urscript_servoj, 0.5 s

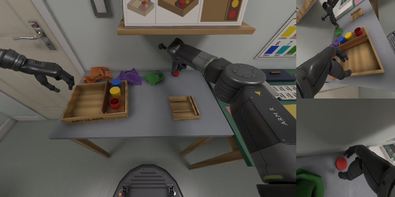R joints 98 11 -95 40 -123 75 -102, 745 -191 31, -1 0 -100, 73 -68 -1, 61, tips 15 9 124, 24 85 125, 6 85 125, -10 40 66, -21 39 59. L joints 96 76 -73 92 117 -79 -49, 479 374 141, 0 0 -100, -42 91 0, 35, tips 15 -22 124, 24 -71 125, 6 -72 125, -10 -40 66, -22 -39 59. Torso joints 177. Base. Head 0 42. Camera 163 2 470, 62 0 -79, 0 -100 0
servoj([1.7109, 0.1845, -1.6654, 0.6973, -2.1390, 1.3161, -1.7722]) # right
rq_move(93) # right
set_thumb([0.015, 0.009, 0.124]) # right
set_index([0.024, 0.085, 0.125]) # right
set_middle([0.006, 0.085, 0.125]) # right
set_ring([-0.010, 0.040, 0.066]) # right
set_little([-0.021, 0.039, 0.059]) # right
servoj([1.6766, 1.3259, -1.2668, 1.6111, 2.0448, -1.3724, -0.8466]) # left
rq_move(162) # left
set_thumb([0.015, -0.022, 0.124]) # left
set_index([0.024, -0.071, 0.125]) # left
set_middle([0.006, -0.072, 0.125]) # left
set_ring([-0.010, -0.040, 0.066]) # left
set_little([-0.022, -0.039, 0.059]) # left
set_torso([0.177])
set_base([0.000, 0.000, 0.0000])
set_head([-0.0010, 0.7323])

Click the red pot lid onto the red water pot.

servoj([1.7040, 0.1735, -1.6679, 0.6727, -2.1441, 1.2975, -1.7782]) # right
rq_move(92) # right
set_little([-0.021, 0.039, 0.060]) # right
set_thumb([0.015, -0.021, 0.124]) # left
set_little([-0.021, -0.040, 0.059]) # left
set_base([0.000, 0.000, 0.0002])
